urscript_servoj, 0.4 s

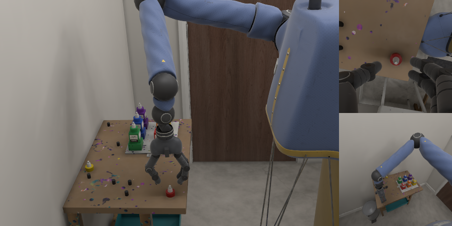R joints 107 0 -115 113 -60 7 12, 553 168 76, -1 0 -100, -99 -15 1, 57, tips 0 -40 176, 15 39 178, -15 39 178. Torso joints 723. Base. Camera 412 1325 946, 9 -88 -46, -100 -7 -6
servoj([1.8717, 0.0080, -2.0121, 1.9750, -1.0532, 0.1146, 0.2078])
rq_move(159)
set_thumb([0.000, -0.040, 0.176])
set_index([0.015, 0.039, 0.178])
set_middle([-0.015, 0.039, 0.178])
set_torso([0.723])
set_base([0.000, 0.000, 0.0000])

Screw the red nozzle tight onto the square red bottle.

servoj([1.8626, 0.0016, -2.0194, 1.9728, -1.0497, 0.0979, 0.1985])
set_thumb([0.000, -0.041, 0.176])
set_index([0.015, 0.040, 0.178])
set_base([0.000, 0.000, 0.0003])
